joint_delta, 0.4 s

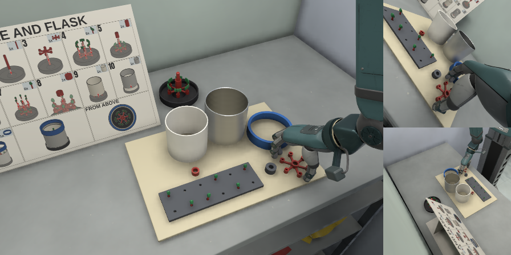R joints -6 62 141 -60 -3, 385 49 27, 1 -3 -100, 99 14 0, 69, tips 15 5 125, 21 89 126, 5 89 125. Torso joints 817. Base. Camera 131 447 573, 61 -34 -72, -50 -87 -1

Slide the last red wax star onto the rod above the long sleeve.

R500509496495500499t500500500i500500500m500500500 B500500500
